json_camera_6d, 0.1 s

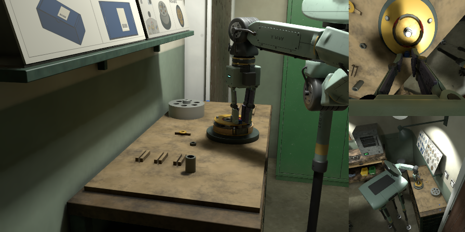R 192 2 1091, 0 96 27, 96 -8 28, 21. Camera 1244, -1 -96 -27
{"arm": {"position": [0.192, 0.002, 1.091], "rotation": [-0.295, -0.254, 0.921, 0.955, -0.081, 0.284], "gripper": 0.021}}

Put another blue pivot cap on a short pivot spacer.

{"arm": {"position": [0.192, -0.007, 1.089], "rotation": [-0.295, -0.255, 0.921, 0.956, -0.081, 0.284], "gripper": 0.021}}
